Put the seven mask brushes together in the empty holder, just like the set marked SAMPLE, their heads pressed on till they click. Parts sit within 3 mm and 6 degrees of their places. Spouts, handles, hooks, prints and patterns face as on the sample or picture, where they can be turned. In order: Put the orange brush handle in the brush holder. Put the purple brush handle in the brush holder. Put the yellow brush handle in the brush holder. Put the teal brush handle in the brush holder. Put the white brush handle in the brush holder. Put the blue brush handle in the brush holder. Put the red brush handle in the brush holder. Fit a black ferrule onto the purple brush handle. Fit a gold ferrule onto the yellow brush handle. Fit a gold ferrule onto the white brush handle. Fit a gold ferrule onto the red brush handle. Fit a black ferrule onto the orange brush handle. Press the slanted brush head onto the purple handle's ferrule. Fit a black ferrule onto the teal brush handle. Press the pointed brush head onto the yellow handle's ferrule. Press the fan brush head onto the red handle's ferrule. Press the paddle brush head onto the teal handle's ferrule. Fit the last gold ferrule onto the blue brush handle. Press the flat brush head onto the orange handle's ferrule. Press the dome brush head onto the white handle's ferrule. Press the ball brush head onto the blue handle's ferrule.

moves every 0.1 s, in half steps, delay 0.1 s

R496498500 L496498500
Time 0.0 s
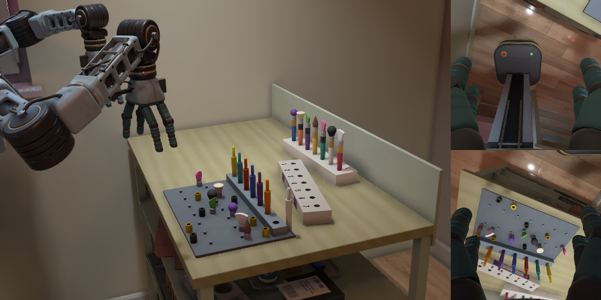C521 R454590519500600500434500575112t519434631i519566631m481566631r481434631e417568461 L410587602500600500567500425111t519566631i519434631m481434631r481566631e346542644

E494510
E479535
E459568
E444594
E438603
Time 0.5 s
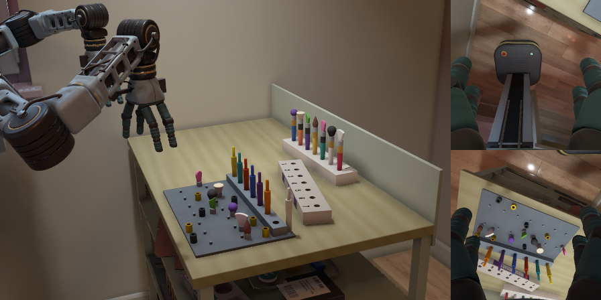C521 R454590519500600500434500575112t519434631i519566631m481566631r481434631e417568461 L409587602500600500567500425111t519566631i519434631m481434631r481566631e346542644

E446590
E464560
hold
L498500501
hold
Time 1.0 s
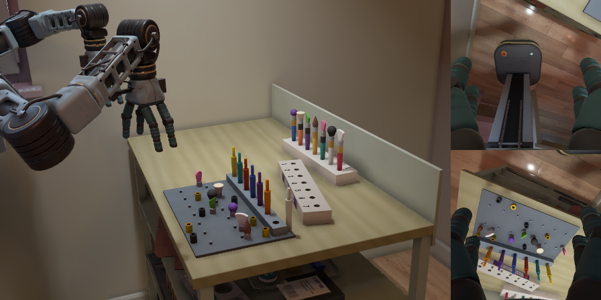C521 R454590519500600500434500575112t519434631i519566631m481566631r481434631e417568461 L409587602500600500566500425111t519566631i519434631m481434631r481566631e347542644

hold
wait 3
R498492501e500492500 L496492501e502494499
R498480501e500480500 L496480501e502482499
R498462501e500462500 L496462501e502464499
R496444501e502448501 L496446499e501448498
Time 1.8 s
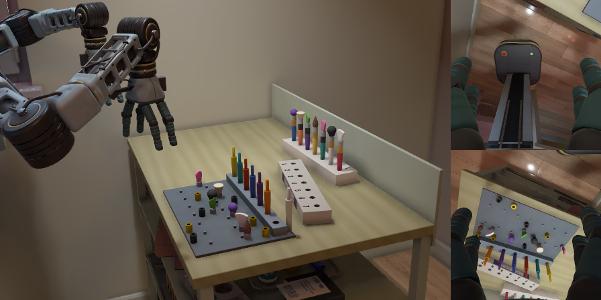C521 R454588519500600500434500575112t519434631i519566631m481566631r481434631e417567461 L410585602500600500566500425111t519566631i519434631m481434631r481566631e347542644

R496430501e505440503 L496430499e501438496
R496428499e505438503 L496428499e501438496
R498434499e503440503 L496434501e501440496
R498442499e502444501 L498444501e501446498
R496446501e500446500 L498448501e502448499
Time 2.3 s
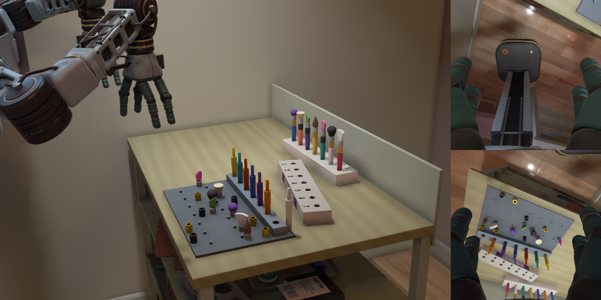C521 R454576519500600500434500575112t519434631i519566631m481566631r481434631e417556461 L409572602500600500566500425111t519566631i519434631m481434631r481566631e346530644

R496442501e501444502 L498442499e502444499
R496438501e500440500 L496438499e502442499
R496438501e500438500 L496438499e501440498
R496442499e500442500 L496442501e502444499
R496452501e497444497 L496454501e502446499
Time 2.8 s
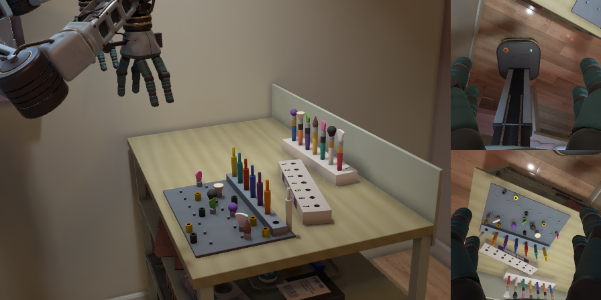C521 R454564519500600500434500575112t519434631i519566631m481566631r481434631e417545461 L410561602500600500566500425111t519566631i519434631m481434631r481566631e347519644

R498468501e497458497 L496468501e502462501
hold
hold
hold
R496496499
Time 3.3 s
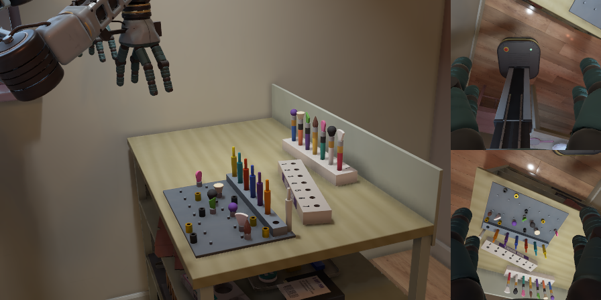C521 R454560519500600500434500575112t519434631i519566631m481566631r481434631e417537461 L410556602500600500567500425111t519566631i519434631m481434631r481566631e347512645

R496496499
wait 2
B503498502
B512495508
B525490515
B536485522
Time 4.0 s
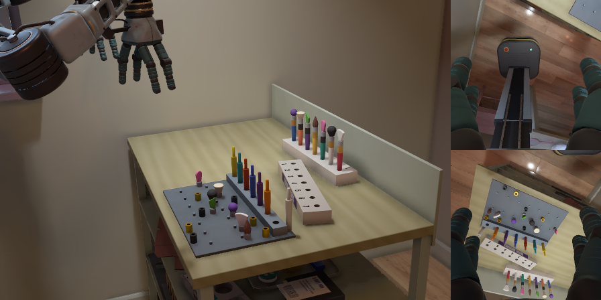C521 R457559521500600500433500574112t519434631i519566631m481566631r481434631e420537462 L411555604500600500568500426111t519566631i519434631m481434631r481566631e348512645

B544481526
B549479530
L500500502 B550479530
B548480529
B542482526
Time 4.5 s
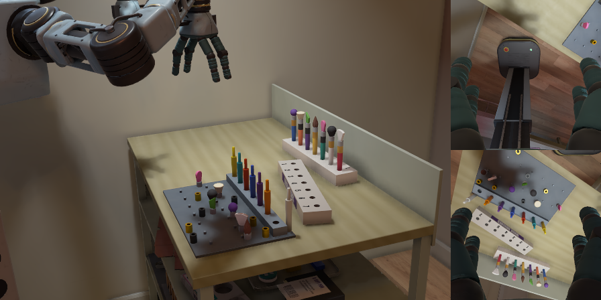C521 R486560546499600500425500567112t519434631i519566631m481566631r481434631e451537481 L432556623499600500575500434111t519566631i519434631m481434631r481566631e362512656

B534486521
B523491514
B511496507
hold
hold
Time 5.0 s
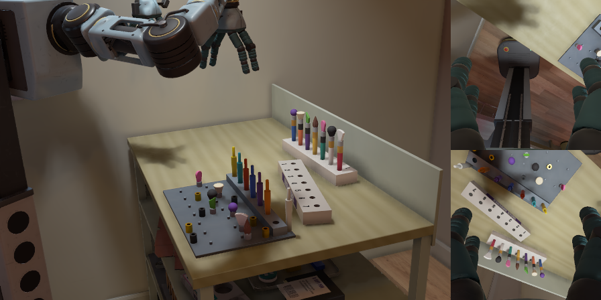C521 R499560560499600500422500562112t519434631i519566631m481566631r481434631e471537496 L441556634500600500579500438111t519566631i519434631m481434631r481566631e370512665

hold
hold
hold
hold
hold
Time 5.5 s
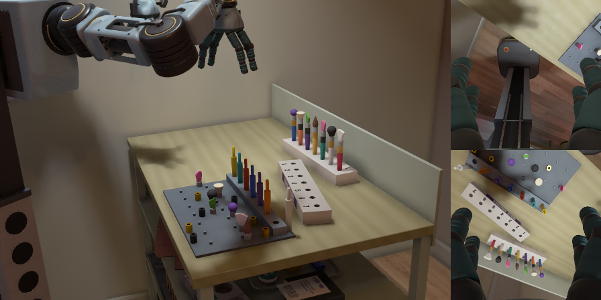C521 R499559560500600500422500562112t519434631i519566631m481566631r481434631e471537496 L440556634500600500579500438111t519566631i519434631m481434631r481566631e370512664

hold
hold
hold
hold
R491518493498508502500
